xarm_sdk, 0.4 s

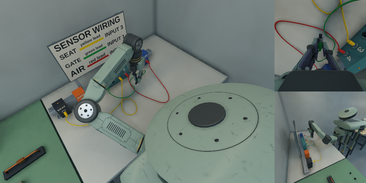R 627 -180 100, 1 -1 -100, 84 54 0, 13. Base. Camera 113 155 771, 52 -32 -79, -62 -78 -9
arm.set_servo_cartesian([627.4, -180.2, 100.2, 179.9, 0.6, 122.7])
arm.set_gripper_position(94)
base.move(0.0, 0.0, 0.0)

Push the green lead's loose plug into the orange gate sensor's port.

arm.set_servo_cartesian([630.0, -83.1, 97.9, 180.2, 0.1, 77.7])
arm.set_gripper_position(3)
